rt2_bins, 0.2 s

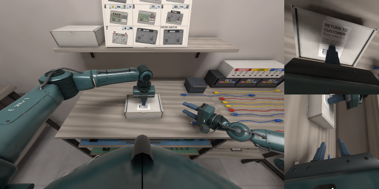R 416 -229 913, 76 56 -32, 25 19 95, 40. L 475 -9 881, 3 0 -100, 2 -100 0, 0. Base. Head 0 45. Camera 110 0 1317, 71 0 -71, 0 -100 0

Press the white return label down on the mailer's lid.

0 128 128 128 128 128 128 162 128 128 130 128 128 128 255 128 128 128 128 128
